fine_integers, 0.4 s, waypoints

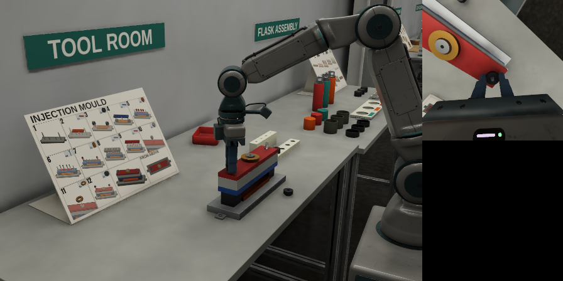R 502 149 128, 0 1 -100, -59 81 1, 25. Base. Camera 48 1138 566, 44 -84 -32, -89 -46 0
50173,14937,12809,-9778,29845,183,2542,0,0,0

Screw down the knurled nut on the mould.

50145,14823,12698,-10111,29831,160,4041,10,1,-2
